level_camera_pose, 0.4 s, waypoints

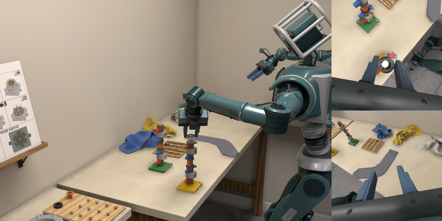R 464 458 2150, -80 57 -19, -22 1 97, 43. L 97 548 1503, -3 86 51, 100 1 6, 33. Base. Camera 1605, 0 29 96, 100 0 0
R616615787420557481478501597043 L524637626497586551600501506033 B500500500

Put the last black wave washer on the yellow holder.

L524639626497586551600501506030
